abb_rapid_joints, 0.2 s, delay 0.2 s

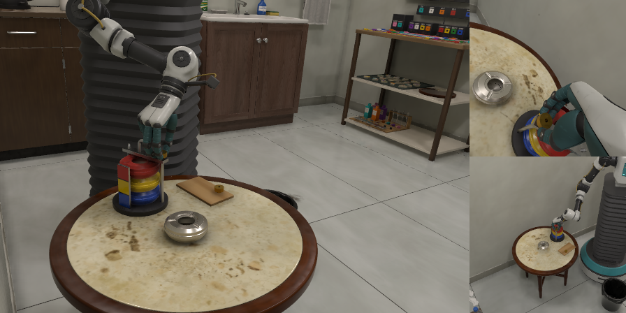R joints -14 26 86 -9 -83 114, 240 -508 655, 1 0 -100, -29 -96 0, 19, tips 13 30 124, 24 63 125, 6 64 125, -11 42 56, -22 42 51. Torso joints 346. Base. Camera 582 -1371 1030, -17 91 -38, 98 21 6
MoveAbsJ [-13.7,26.4,86.2,-8.8,-83.1,113.6], vmax, fine, tool0;
g_MoveTo 18.8;
Set_thumb [13.2,30.0,124.5];
Set_index [23.9,63.4,125.5];
Set_middle [6.3,64.0,124.9];
Set_ring [-10.5,42.2,55.9];
Set_little [-22.0,41.9,51.2];
Set_torso [345.8];
Set_base [0.0,0.0,0.0];

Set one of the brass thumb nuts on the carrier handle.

MoveAbsJ [3.9,27.1,69.5,9.0,-105.1,148.6], vmax, fine, tool0;
g_MoveTo 4.1;
Set_thumb [15.8,46.5,119.7];
Set_index [22.3,55.3,123.0];
Set_middle [6.0,57.5,122.5];
Set_ring [-10.7,42.5,55.6];
Set_little [-21.6,41.8,51.1];
Set_base [0.0,0.3,0.0];
